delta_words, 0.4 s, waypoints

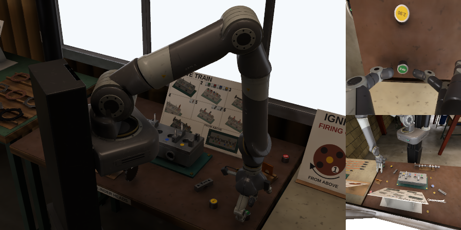R 254 1045 1134, 0 100 0, 52 0 85, 44, tips 0 -35 158, 30 125 157, 0 32 160, -30 125 157. Base. Camera 1078, 0 51 86, 100 0 0

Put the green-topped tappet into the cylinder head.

R down 9 tipaway 0t500499500i500499500m500500500r500499500 B500500500
